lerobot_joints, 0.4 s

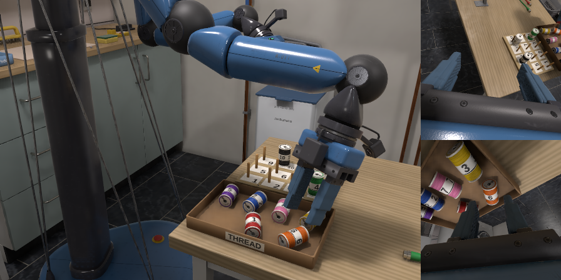R joints 26 34 53 -21 -98 118, 500 -506 868, -33 -24 -92, 59 -81 0, 43. L joints -21 -3 110 30 -56 147, 510 -45 978, 54 -65 -54, -75 -66 3, 94. Torso joints 745. Base. Camera 398 -1051 1226, -9 91 -40, 100 9 0
{"right_j1.pos": 25.7, "right_j2.pos": 33.6, "right_j3.pos": 53.1, "right_j4.pos": -21.0, "right_j5.pos": -98.0, "right_j6.pos": 117.6, "right_grip.pos": 45, "left_j1.pos": -20.6, "left_j2.pos": -3.4, "left_j3.pos": 109.7, "left_j4.pos": 29.7, "left_j5.pos": -56.3, "left_j6.pos": 147.5, "left_grip.pos": 100, "t1.pos": 745.5, "forward.pos": 0.0, "left.pos": 0.0, "turn_left.pos": 0.0}

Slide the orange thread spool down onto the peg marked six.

{"right_j1.pos": 26.2, "right_j2.pos": 33.6, "right_j3.pos": 51.8, "right_j4.pos": -20.9, "right_j5.pos": -96.8, "right_j6.pos": 118.1, "right_grip.pos": 40, "left_j1.pos": -20.7, "left_j2.pos": -3.5, "left_j3.pos": 109.5, "left_j4.pos": 29.8, "left_j5.pos": -56.2, "left_j6.pos": 147.4, "left_grip.pos": 100, "t1.pos": 745.9, "forward.pos": 0.0, "left.pos": 0.0, "turn_left.pos": 0.0}
